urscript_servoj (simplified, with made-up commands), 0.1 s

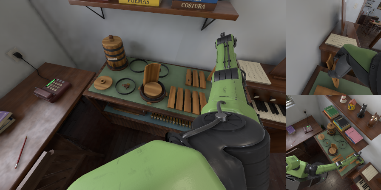R joints 45 57 38 -76 99, 422 -795 954, 31 -25 -92, -66 -75 -2, 20, tips 15 22 124, 16 71 125, 6 44 66, -10 42 58. Torso joints 686. Base. Camera 114 -29 1428, 50 -22 -84, -41 -91 0
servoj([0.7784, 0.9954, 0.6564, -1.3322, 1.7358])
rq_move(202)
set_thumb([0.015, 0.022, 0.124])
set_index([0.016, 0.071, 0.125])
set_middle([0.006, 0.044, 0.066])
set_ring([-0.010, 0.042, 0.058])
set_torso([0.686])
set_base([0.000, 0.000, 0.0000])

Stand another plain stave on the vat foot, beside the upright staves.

servoj([0.8115, 1.0088, 0.6670, -1.3723, 1.7196])
rq_move(241)
set_thumb([0.017, 0.039, 0.120])
set_index([0.017, 0.054, 0.121])
set_middle([0.006, 0.044, 0.064])
set_ring([-0.010, 0.043, 0.056])
set_base([0.000, 0.000, -0.0001])
